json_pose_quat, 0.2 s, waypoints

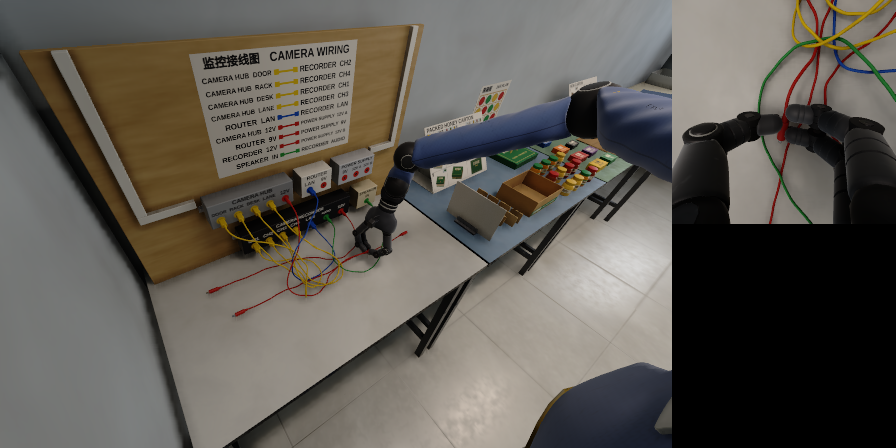R 698 -415 44, 0 32 -95, 100 5 2, 3, tips 0 -13 159, 15 11 159, -15 12 161. Base. Camera 288 185 822, 51 -53 -68, -68 -73 6
{"arm": {"position": [0.698, -0.415, 0.044], "rotation": [0.110, -0.678, -0.717, -0.118], "gripper": 0.003, "thumb": [0.000, -0.013, 0.159], "index": [0.015, 0.011, 0.159], "middle": [-0.015, 0.012, 0.161]}, "base": [0.000, 0.000, 0.000]}

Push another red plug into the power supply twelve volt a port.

{"arm": {"position": [0.700, -0.436, 0.096], "rotation": [0.092, -0.558, -0.821, -0.071], "gripper": 0.000, "thumb": [0.000, 0.001, 0.150], "index": [0.015, 0.002, 0.154], "middle": [-0.015, -0.003, 0.153]}}
